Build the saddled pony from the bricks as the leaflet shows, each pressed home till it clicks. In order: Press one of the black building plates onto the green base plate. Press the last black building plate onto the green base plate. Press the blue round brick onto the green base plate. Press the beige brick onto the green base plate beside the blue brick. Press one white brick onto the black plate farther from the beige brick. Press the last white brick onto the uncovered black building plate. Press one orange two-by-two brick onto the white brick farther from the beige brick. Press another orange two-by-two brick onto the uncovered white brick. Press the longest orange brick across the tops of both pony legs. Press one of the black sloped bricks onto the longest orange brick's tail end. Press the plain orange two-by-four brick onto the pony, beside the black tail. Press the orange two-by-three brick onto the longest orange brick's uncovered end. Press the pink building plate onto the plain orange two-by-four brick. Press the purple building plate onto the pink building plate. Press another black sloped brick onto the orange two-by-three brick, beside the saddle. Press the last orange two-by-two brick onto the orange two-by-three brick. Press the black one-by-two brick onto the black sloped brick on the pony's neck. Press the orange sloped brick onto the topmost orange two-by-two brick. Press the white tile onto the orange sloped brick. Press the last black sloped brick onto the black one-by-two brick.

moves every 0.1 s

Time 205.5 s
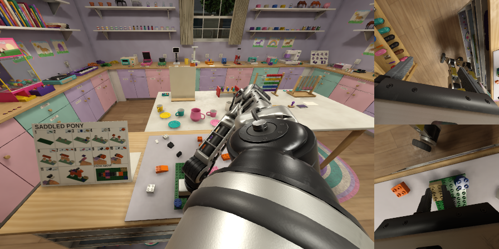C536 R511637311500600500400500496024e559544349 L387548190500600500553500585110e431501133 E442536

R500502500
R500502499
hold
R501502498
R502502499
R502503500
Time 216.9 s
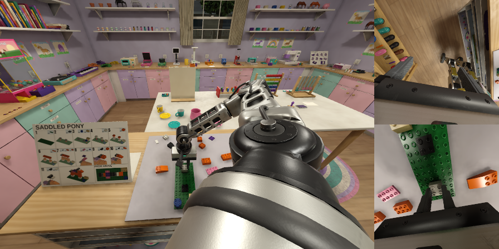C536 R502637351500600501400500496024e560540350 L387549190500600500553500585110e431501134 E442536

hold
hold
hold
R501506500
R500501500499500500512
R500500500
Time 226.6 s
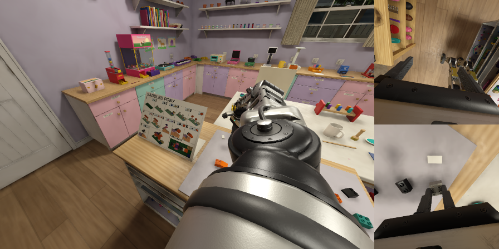C536 R581631407500600500484500599024e566539346 L387548190500600500553500585110e431501133 E442536

R496483483500504500500
R495480479501505500500e537480475 Le500500500
R493481469500507500500
R491482459500509500500
R488485451500510501500
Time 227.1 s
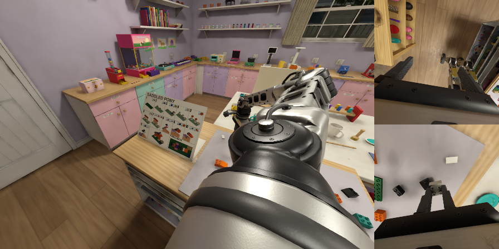C536 R578621392501600501496499600024e586527331 L387548190500600500553500585110e431501133 E442536

R487491442499512500500
R485496438499514500500e518474468
R485499436499514501500e514476469
R485501435499514501500e508476474
R485502435499514501500e504477478
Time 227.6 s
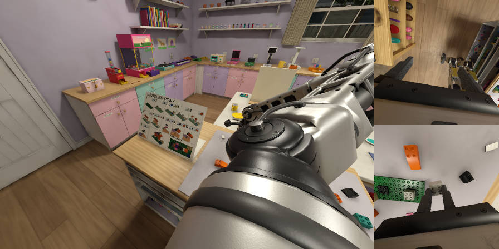C536 R570618359501600501521499598024e595511314 L387548190500600500553500585110e431501134 E442536

R485501436499514501500e503480479
R486501436499514500500e503484480
R486503438499514500500e505492480
R487505441499513500500e503496486
R489507452499511500500e501499496
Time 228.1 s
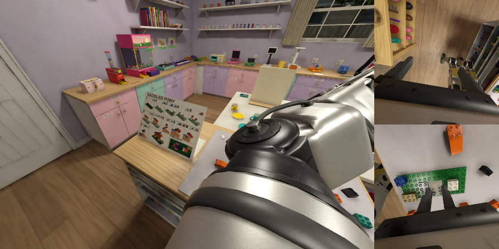C536 R563619324501600500545499589024e597504303 L387548190500600500553500585110e431501134 E442536

R493507467499508500500e501503502
R496506482500504501500e500504503
Re500502501
R500501499
hold
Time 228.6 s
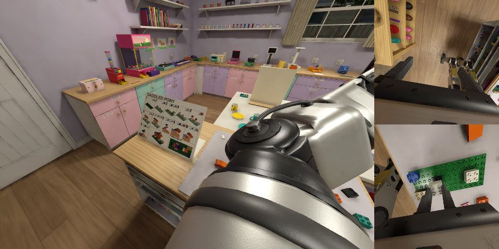C536 R560621315500600500552500586024e598505303 L387548190500600500553500585110e431501134 E442536

hold
hold
R500504502
R500509502
R500513501
R500515501
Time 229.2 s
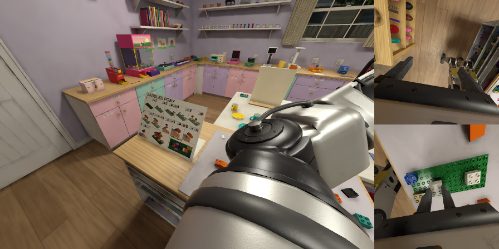C536 R560625315500600500552500586024e598509305 L387548190500600500553500585110e431501133 E442536

R501511500
R501505500
R501502501
hold
R499501501
